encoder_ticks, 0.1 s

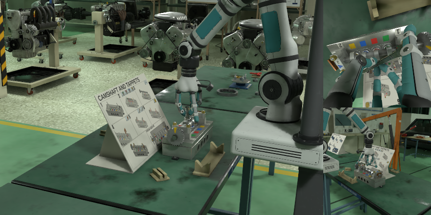R joints 18 7 130 0 43 -43, 431 -121 149, 0 0 -100, 91 42 0, 10, tips 0 -13 146, 95 -30 144, 8 11 146, -7 10 146, -89 -29 145. Torso joints 658. Base. Camera -148 1491 674, 38 -88 -29, -92 -40 3
2254,2133,3522,2047,2534,1564,10,0,-13,146,95,-30,144,8,11,146,-7,10,146,-89,-29,145,658,0,0,2048

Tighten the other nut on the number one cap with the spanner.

2260,2149,3521,2050,2523,1595,7,0,13,128,100,-32,140,2,-12,131,-3,-9,135,-89,-29,145,658,0,0,2048
